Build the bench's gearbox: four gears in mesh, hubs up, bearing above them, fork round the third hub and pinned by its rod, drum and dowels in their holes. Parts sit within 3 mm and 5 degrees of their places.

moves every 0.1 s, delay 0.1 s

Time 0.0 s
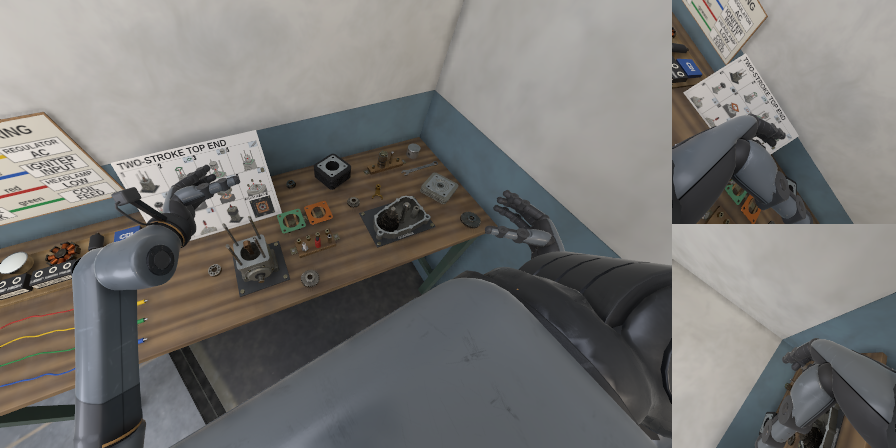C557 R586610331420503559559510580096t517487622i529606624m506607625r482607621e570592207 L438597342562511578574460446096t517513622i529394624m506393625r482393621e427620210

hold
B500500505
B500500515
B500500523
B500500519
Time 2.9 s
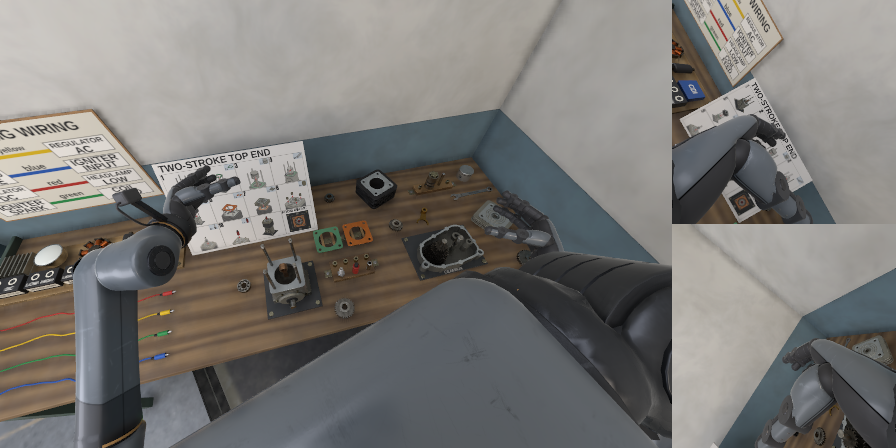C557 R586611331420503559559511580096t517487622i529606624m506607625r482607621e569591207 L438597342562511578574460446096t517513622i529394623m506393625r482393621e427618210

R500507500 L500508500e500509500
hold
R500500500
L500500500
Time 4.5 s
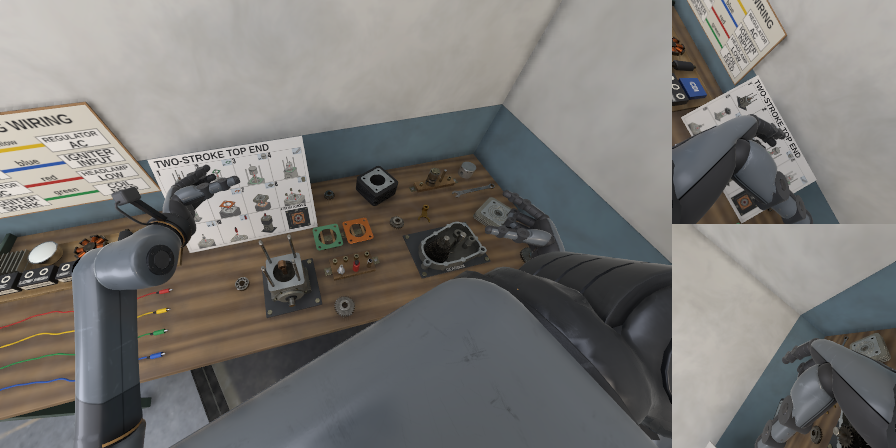C557 R586610331420503559559510580071t517487622i529605624m506544575r487541568e570592207 L438596342562511578574460446096t517513622i529394623m506393625r482393621e427620210

R498501511503503500500e501506506
R496503524505505499500e503512512
R493505537506508498500e504519519
R489509547505510498500e502524526
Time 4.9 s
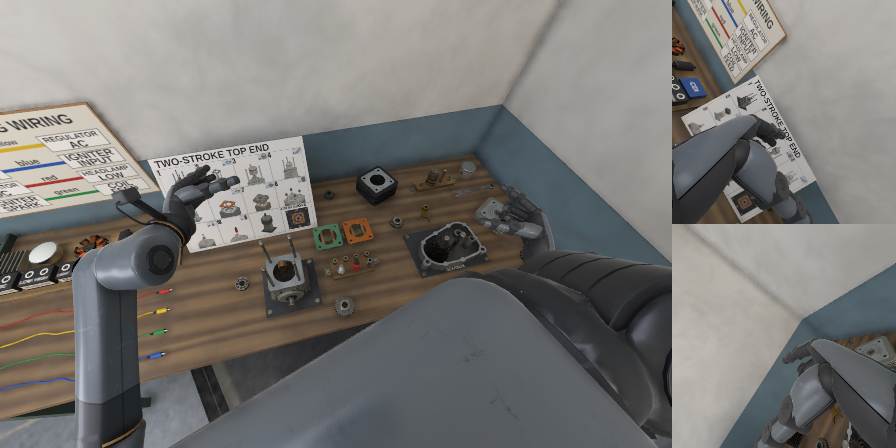C557 R585611338423500564564505577071t517487622i529605624m506544575r487540567e570595210 L438596342562511578574460446096t517513622i529394623m506393625r482393621e427620211

R482514555502511499500e501527533
R472519561499510498500e499529539
R459524562494507497500e497529543
R445526560489502496500
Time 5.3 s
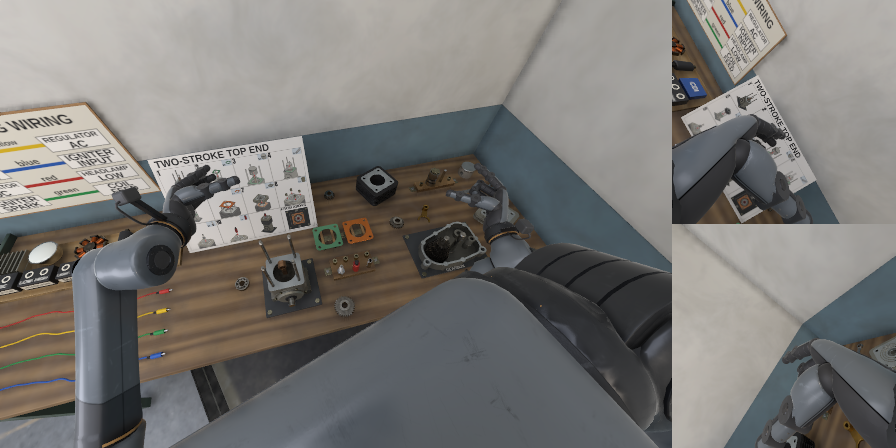C557 R576617363433500574574502567071t517487622i529605624m506544575r487540567e571606224 L438597342562511578574460446096t517513622i529394623m506393625r482393621e427620210

R433525554485496494500e494523546
R426522545485491493500e494518545
R425518533486486492500e493513541
R430513522488485491500e493510536
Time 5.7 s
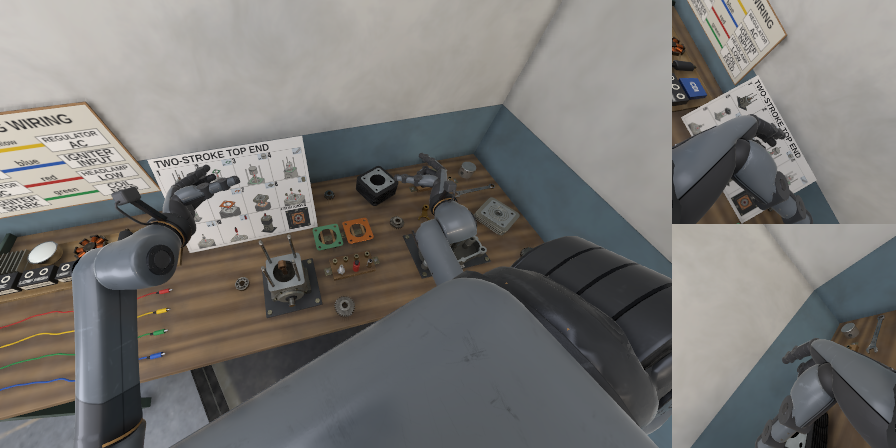C557 R547628384428520567569509572071t517487622i529605624m506544575r487540567e568616243 L438596342562511578574460446096t517513622i529394623m506393625r482393621e428620210

R442508512490486492500e494507528
R461504505493489495500e496504519
R479501502497494497500e499501510
Re501500504
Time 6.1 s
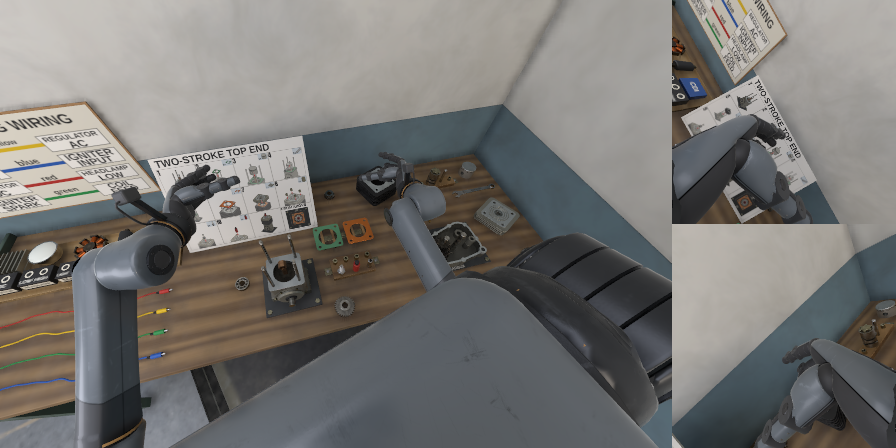C557 R525632388420534549556513582071t517487622i529605624m506544575r487540567e565620256 L438597342562511578574460446096t517513622i529394623m506393625r482393621e428620210

R500500500
hold
hold
R498500500500499500500
R490502502499496499500
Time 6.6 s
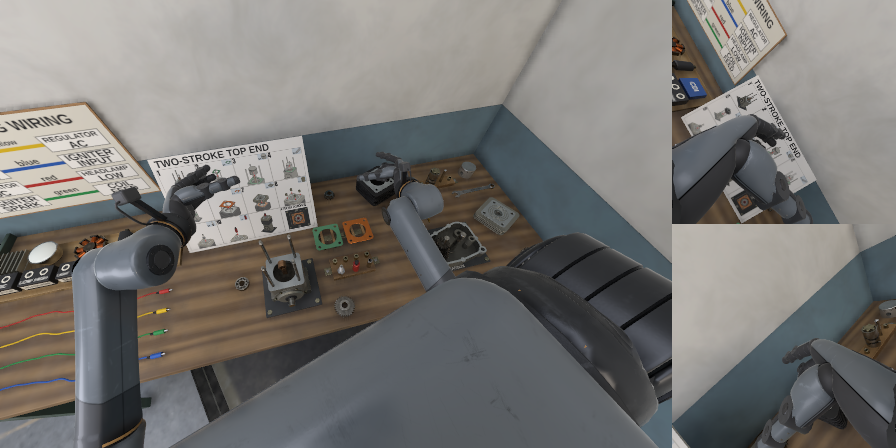C557 R525632389420535549556512582071t517487622i529605624m506544575r487540567e565620257 L438596342562511578574460446096t517513622i529394623m506393625r482393621e427620210

R475507507498491495500e503500519
R458512512498484491500e503499533
R445516514497477486500e507496547
R443519514497473481500e509490558
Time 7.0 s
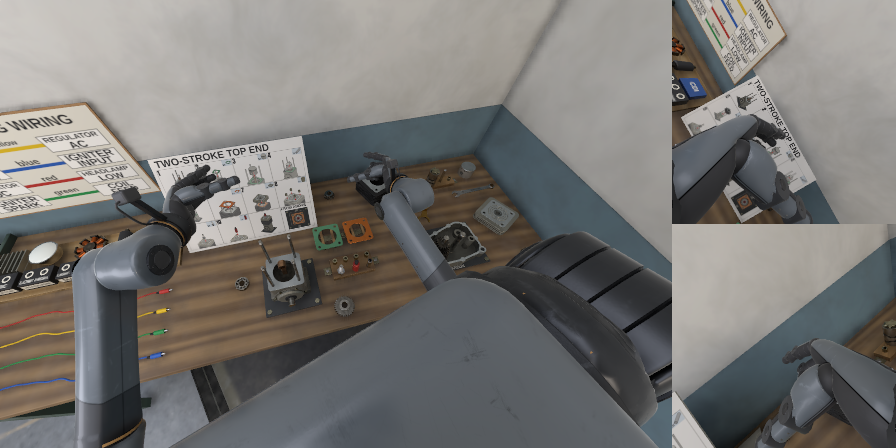C557 R513635391417542537545510589071t517487622i529605624m506544575r487540567e566619265 L438596342562511578574460446096t517513622i529394623m506393625r482393621e427620210

R450520513497471477500e509483563
R464518514498470474500e508476566
R483514516499473474500e507471561
R499508518500477476500e506468553
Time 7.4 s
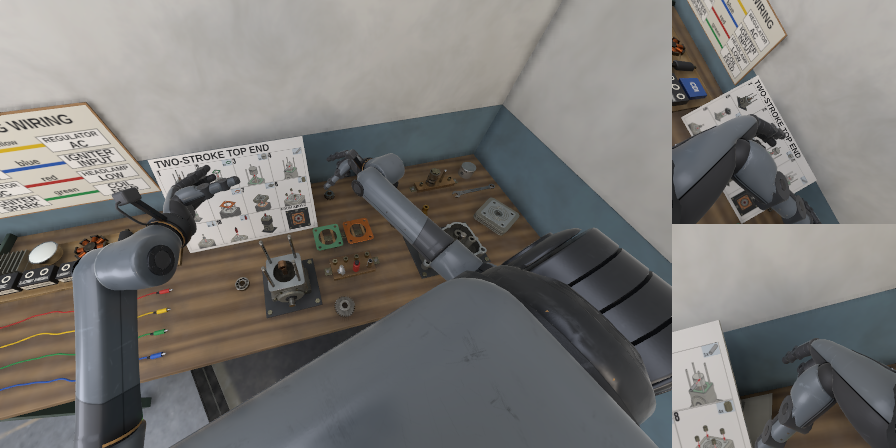C557 R492645395427569501506506600071t517487622i529605624m506544575r487540567e570613291 L438597342562511578574460446096t517513622i529394623m506393625r482393621e428620210

R510503518500481479500e505469543
R514499515500487484500e504474531
R511497510500493490500e502483518
R505498505500497496500
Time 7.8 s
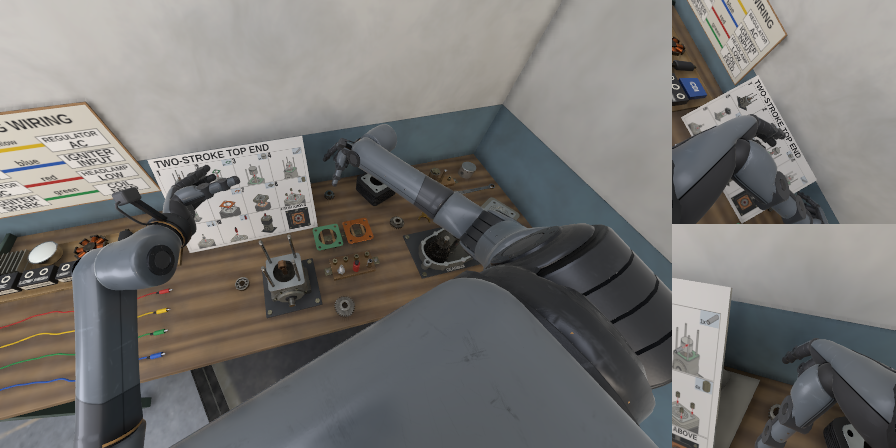C557 R495648402454587484480508598071t517487622i529605624m506544575r487540567e572600310 L438597342562511578574460446096t517513622i529394623m506393625r482393621e428620210

R501499501
hold
R500500500500500500500
Rt500501500i500497501
